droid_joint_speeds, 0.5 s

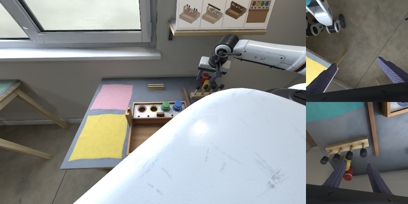R joints 86 113 -91 118 -115 77 -108, 295 -627 156, 19 -38 -91, 90 44 0, 62. L joints -9 110 20 121 112 -89 35, 341 371 262, 0 0 -100, 0 100 0, 128. Torso joints 346. Base. Head -42 50. Camera 127 -51 550, 48 -43 -77, -67 -74 0

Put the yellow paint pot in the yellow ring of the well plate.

[0.01, -0.06, -0.21, -0.60, 0.09, -0.39, -0.45, 0.52, 0.00, 0.00, 0.00, 0.00, 0.00, 0.00, 0.00, 0.00, 0.001, 0.000, 0.000, 0.000, 0.00, 0.00]
